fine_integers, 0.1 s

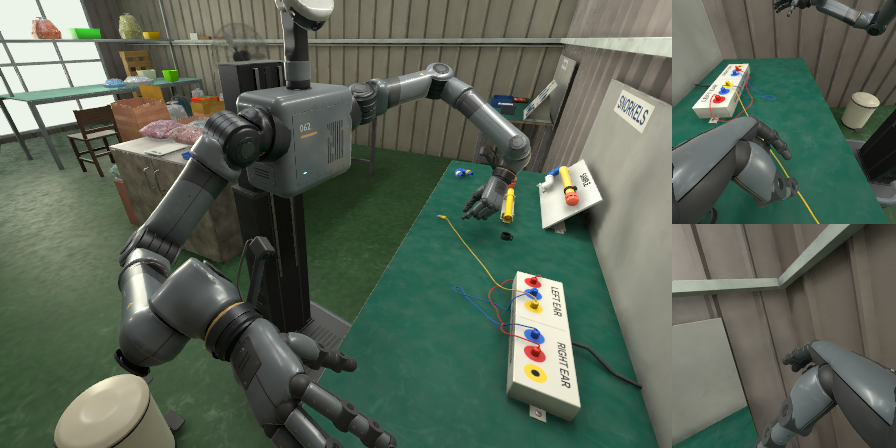R 557 -455 243, 69 50 -52, 70 -64 32, 96, tips 17 -13 122, 29 106 123, 6 107 125, -18 107 121. L 442 329 82, -54 -8 -84, -42 89 18, 14, tips 17 -25 123, 25 -67 125, 6 -44 75, -13 -40 67. Base. Camera 651 -610 559, -53 67 -51, 79 62 0
55681,-45514,24275,-23089,-12799,-14708,9600,1684,-1272,12193,2906,10597,12349,560,10700,12461,-1797,10679,12108,44169,32865,8226,6289,-24849,-705,1374,1658,-2518,12348,2532,-6697,12499,560,-4387,7488,-1309,-4003,6656,0,0,0

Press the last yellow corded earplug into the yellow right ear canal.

55671,-45524,24263,-23094,-12795,-14708,9600,1682,-1267,12195,2905,10593,12351,560,10697,12462,-1797,10676,12109,41136,36609,7759,5272,-24558,-915,1378,1652,-2534,12346,2566,-6690,12502,560,-4394,7444,-1311,-4003,6666,-9,0,4
